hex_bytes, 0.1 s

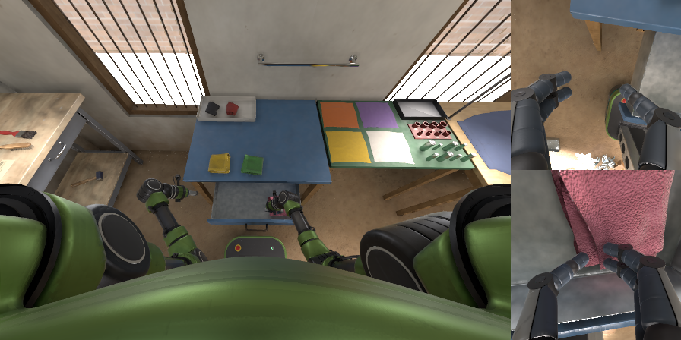R 115 1022 243, 12 99 0, 99 -12 2, 19, tips 0 -18 146, 12 18 147, -12 17 147. L -363 852 289, -10 96 25, 99 9 6, 65, tips 0 42 145, 12 -40 146, -12 -40 146. Base. Head 0 63. Camera 1705, 0 89 45, 100 0 0

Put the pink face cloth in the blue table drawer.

8017F882B800800800D968008008008008008008008008008008008008008008007C0800800800800800800800800800800800800800800
